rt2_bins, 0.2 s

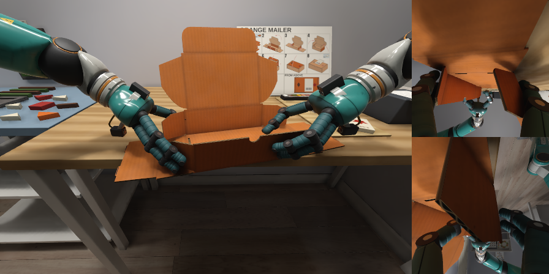R 453 -142 837, 3 77 -64, -100 2 -2, 56, tips 0 -32 146, 12 40 147, -12 42 146. L 462 48 828, -4 -79 -61, 100 -5 -1, 126, tips 0 76 145, 12 -77 145, -12 -77 145. Base. Head 0 32. Camera 194 0 999, 85 0 -53, 0 -100 0

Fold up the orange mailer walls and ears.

0 126 128 127 128 128 128 153 128 130 128 128 128 128 128 129 128 128 128 128 128 128 128 0 128 128 128 128 128 128 128 128 128 128 128 128 128 128
